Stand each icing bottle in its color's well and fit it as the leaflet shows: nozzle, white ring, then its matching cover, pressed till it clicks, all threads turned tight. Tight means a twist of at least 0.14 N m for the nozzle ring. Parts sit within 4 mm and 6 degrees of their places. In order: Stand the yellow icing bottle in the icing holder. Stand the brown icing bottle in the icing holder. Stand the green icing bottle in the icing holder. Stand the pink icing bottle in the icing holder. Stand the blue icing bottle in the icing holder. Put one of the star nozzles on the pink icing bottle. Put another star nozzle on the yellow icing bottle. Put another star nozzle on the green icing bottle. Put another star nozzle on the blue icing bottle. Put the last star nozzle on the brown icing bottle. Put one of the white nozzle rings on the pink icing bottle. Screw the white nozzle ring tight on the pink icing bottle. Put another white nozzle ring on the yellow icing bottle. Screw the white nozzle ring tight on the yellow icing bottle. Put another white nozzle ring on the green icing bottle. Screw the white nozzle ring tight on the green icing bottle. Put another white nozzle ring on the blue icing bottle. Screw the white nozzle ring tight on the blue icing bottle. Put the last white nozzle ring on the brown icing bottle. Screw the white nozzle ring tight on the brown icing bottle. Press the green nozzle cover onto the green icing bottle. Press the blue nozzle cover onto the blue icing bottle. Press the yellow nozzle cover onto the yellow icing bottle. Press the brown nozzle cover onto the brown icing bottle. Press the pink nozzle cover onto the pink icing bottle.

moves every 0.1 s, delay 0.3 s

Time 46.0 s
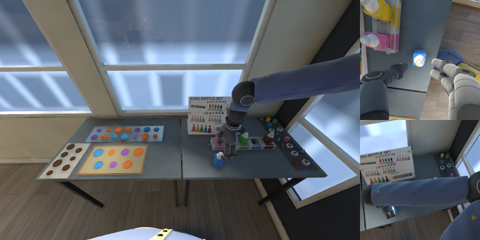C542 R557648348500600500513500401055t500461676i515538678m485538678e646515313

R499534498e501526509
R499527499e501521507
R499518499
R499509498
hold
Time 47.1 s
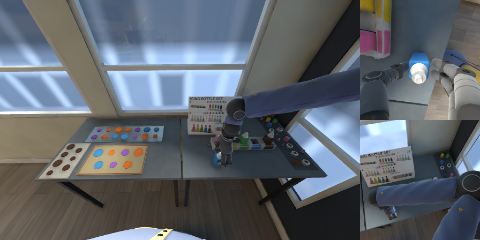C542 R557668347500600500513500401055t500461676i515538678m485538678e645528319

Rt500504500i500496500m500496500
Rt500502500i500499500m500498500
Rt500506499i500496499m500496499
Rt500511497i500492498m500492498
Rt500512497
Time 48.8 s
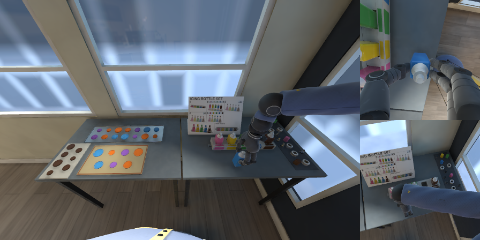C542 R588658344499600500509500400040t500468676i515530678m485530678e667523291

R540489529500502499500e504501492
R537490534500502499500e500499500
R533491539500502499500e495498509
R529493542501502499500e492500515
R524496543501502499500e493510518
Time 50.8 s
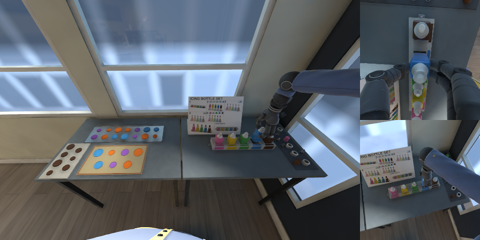C542 R632654386500600500499500400040t500468676i515530678m485530678e667528292

R499521499
R499522499
R499517500i500488497m500488497
R499511500
hold
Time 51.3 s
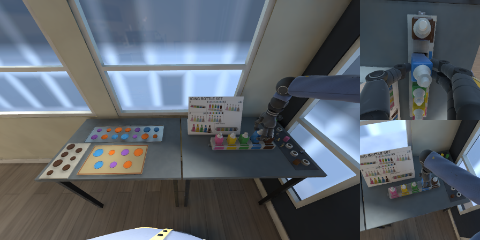C542 R632661387500600500499500400040t500469676i515532678m485531678e668532294

hold
R499499500
R499494500e498497502
R499490500e498495501
R498487499e499495500
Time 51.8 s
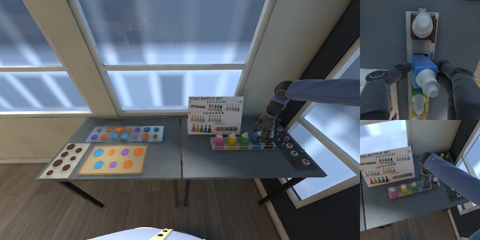C542 R632665386500600500499500400040t500469675i515532678m485532678e668534295

R498489498
hold
R499496499
hold
hold
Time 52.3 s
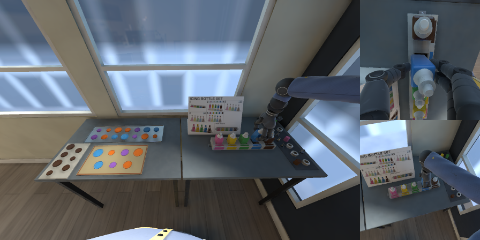C542 R632661386500600500499500400041t500467676i515531678m485530678e667531293

hold
R499499499490496499500
R499501499481492498500
R497506502485494498500
R498511500i500490498m500490498
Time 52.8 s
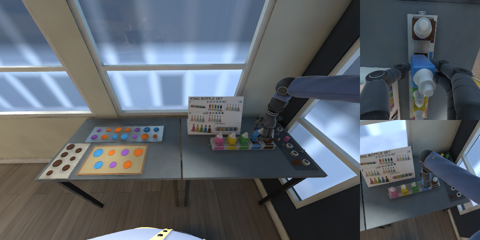C542 R632661386500600498499498400041t500467676i515530678m485530678e667531293

R500516497
R500518497
R499517498
R498511499
R498505499
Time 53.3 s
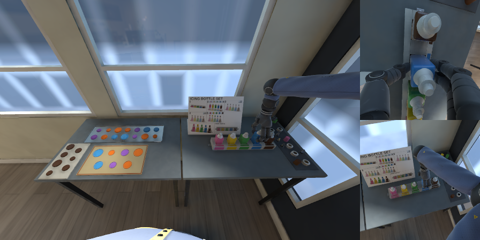C542 R632668385502598481506481402041t500467676i515530678m485530678e657533307

hold
hold
R498498499
R498493499e496496503
R499489499
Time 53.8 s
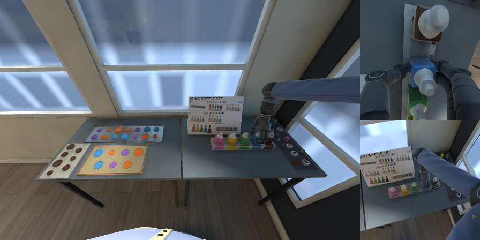C542 R632671386502598482506482402040t500467676i515531678m485530678e657536309

R499486499
R498489499
R498493499
R499496499
hold
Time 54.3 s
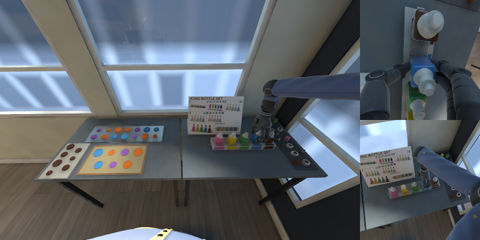C542 R632667385502598481506481402041t500467676i515530678m485530678e656533308

hold
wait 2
R500499499500503500500
R500501499500506500500
R500502499
R500503499
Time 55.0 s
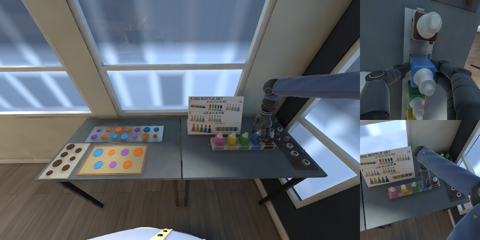C542 R632667385502598481505481402041t500467676i515530678m485530678e657533308

R499505499
R499506499
R499504499
R499502499
hold
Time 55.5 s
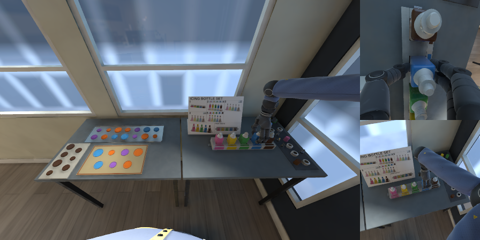C542 R632669385501598481501481402041t500467676i515530678m485530678e657535308

hold
R499501499t500507499i500495499m500495499
Rt500501500i500499500m500499500
Rt500498500i500501500m500501500
R499501499499501500500t500496500i500502500m500502500
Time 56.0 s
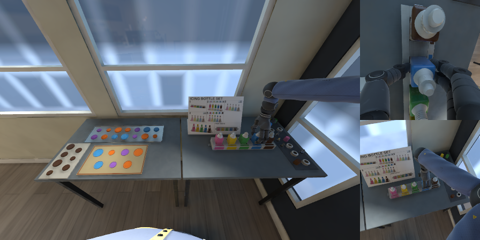C542 R632671386501598482501482402041t500467676i515530678m485530678e657536308

Rt500495500i500503499m500503499
Rt500492500i500506499m500506499
Rt500491501
Rt500490502i500503500m500503500
Rt500490502
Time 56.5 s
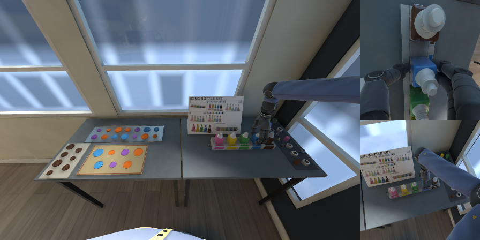C542 R632671386501598482500482402045t500467675i515534679m485534679e657536308

Rt500490502
Rt500490502
Rt500490502
hold
Rt500490502
hold
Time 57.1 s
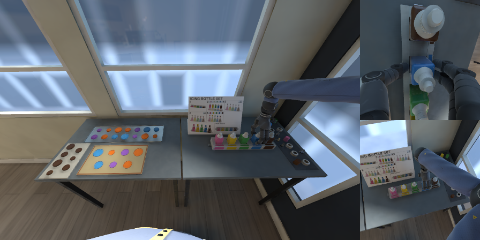C542 R632671386501598482500482402055t500461676i515539678m485539678e657536308

R500496499
R500486499t500490501
R499473499500500500500t500501500
R498459499501500500500t500507499e502478491
R501453498503500500500t500508499
R504452499505500500500
R513458500507500500500
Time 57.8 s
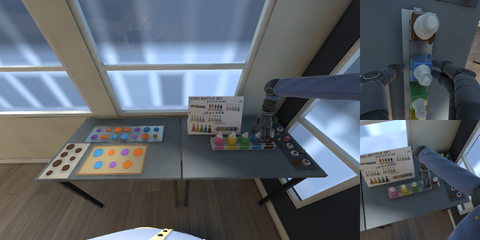C542 R632665385501598482500482402064t500452678i515539678m485539678e658533306

R524463504508500500500
R531472506507500501500t500501500
R531482506506500501500e510497483
R525492505504500500500
R516497503
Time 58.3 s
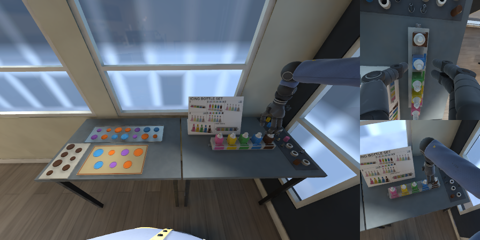C542 R641641387500600494500494400056t500460677i515539678m485539678e666521291

R509500501501500499500
R504500500
R501499499501500500500
hold
hold
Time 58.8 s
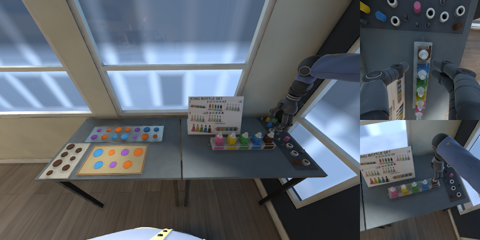C542 R651638389500600499501499400056t500460677i515539678m485539678e668520287

hold
Rt500498501i500502501m500502501
Rt500485504i500515503m500515503
Rt500471505i500533504m500533504
Rt500458501i500539501m500539501
Rt500464496i500536496m500536496
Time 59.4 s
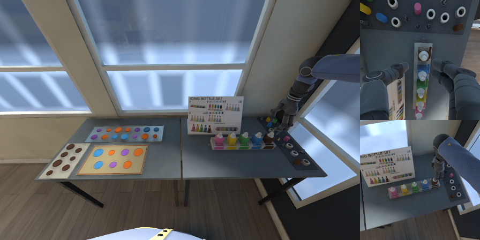C542 R652638389500600500500500400056t500460677i515539678m485539678e669521286

Rt500478495i500522495m500522495
Rt500488496
Rm500504499
Rt500498499
Rt500509500i500491500m500491500
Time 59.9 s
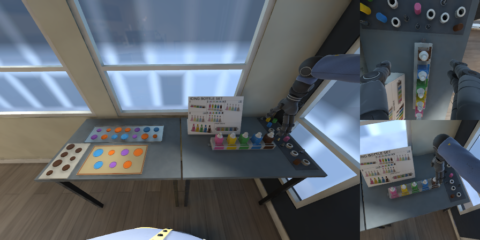C542 R652638389500600500500500400151t500413678i515586679m485586679e669521286

R499498499t500513500i500487500m500487500
R499497499t500512500i500488500m500489500
Rt500509500i500489500m500489500
Rt500507500i500488500m500488500
Rt500506500i500488500m500489500
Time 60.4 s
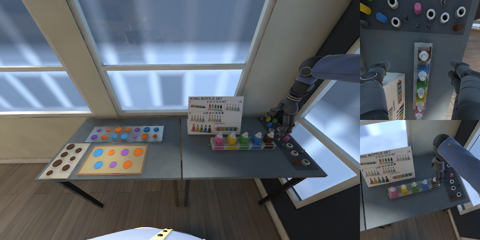C542 R652638389500600500500500400143t500416677i515581678m485581678e669521286

Rt500506500i500489500m500489500
Rt500507500i500488500m500489500 B503501500
Rt500508500i500488500m500488500 B511503500
Rt500508500i500488500m500488500 B521505500
Rt500509500i500488497m500488499 B530508500
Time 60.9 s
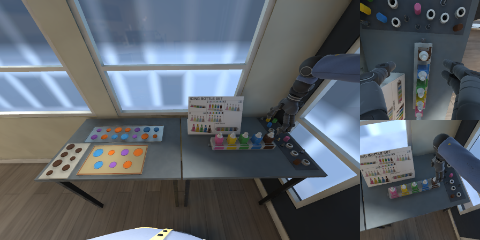C542 R652638389500600500500500400113t500428677i515564678m485565678e669520286

Rt500509499i500488491m500488493 B537510500
Rt500509499i500488486m500488488 B540510500
Rt500509500i500488486m500487484 B538509500
Rt500510497i500489490m500489488 B533508500
Rt500512491i500490496m500490494 B525506500
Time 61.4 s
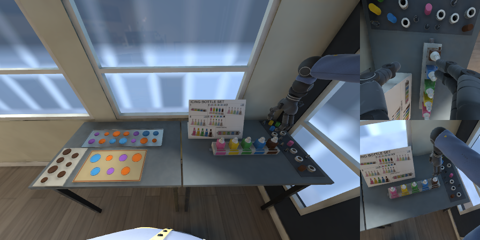C542 R652638390500600500501500400081t500441677i515544675m485546676e668521288

Rt500512486i500491498m500491498 B515504500
Rt500513486i500495500m500495500
Rt500511491i500496500m500495500
Rt500508496
Rt500506499
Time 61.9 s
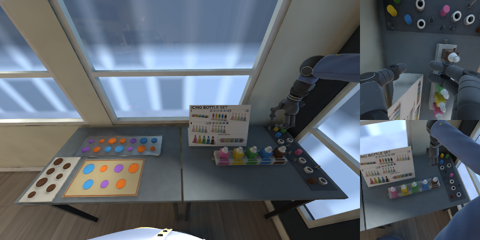C542 R652638388500600500500500400046t500458668i515527660m485528660e669520284

Rt500505500
Rt500505500
Rt500504499i500498499m500499499
Rt500502500i500499500m500500499
Rt500501500i500501500m500500501
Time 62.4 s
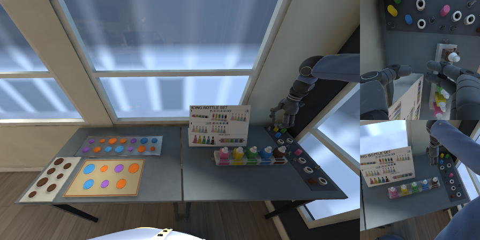C542 R652638389500600500500500400028t500473659i515523660m485523660e668520286

Ri500501500m500500501
R501500502500502500500
R507502508500506500500
R514507515500511500500
R519515521500516500500
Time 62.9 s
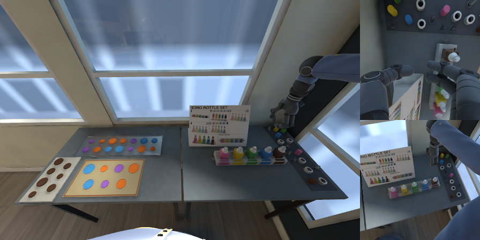C542 R652638389500600500500500400025t500475659i515523660m485523660e669520286

R522521525500519499500
R524525527501520499500
R524526527501521499500
R524527526501522499500
R523528526501522499500
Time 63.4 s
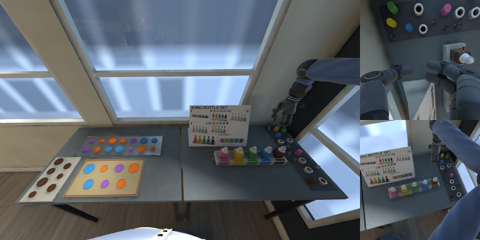C542 R661645398499600499477499403025t500475659i515523660m485523660e665527295

R523529525501521499500
R522528524501521498500
R521528523501520498500
R518525520501517499500
R513520514501514499500
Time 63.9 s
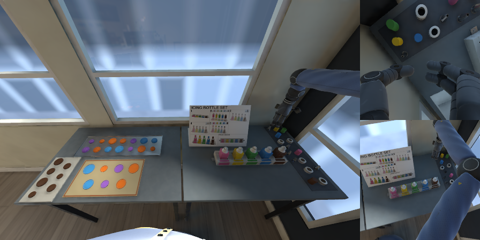C542 R674661413499600499440499420025t500475659i515523660m485523660e656542310

R507513508501510498500
R503507503501505498500
R500502500501502499500
hold
hold
